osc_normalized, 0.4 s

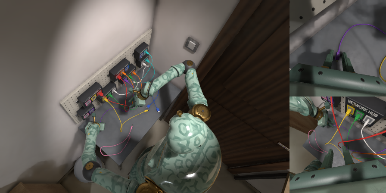R 429 -135 1065, 35 35 -87, 71 -71 0, 30. L 577 51 823, 25 -43 -87, -85 -52 1, 27. Base. Camera 170 260 2103, 19 -42 -89, -80 -58 11

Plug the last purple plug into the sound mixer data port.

[0.000, 0.000, 0.000, 0.000, 0.000, 0.000, 0.46, 0.003, -0.001, -0.053, 0.000, 0.000, 0.000, 0.51, 0.000, 0.000, 0.000]
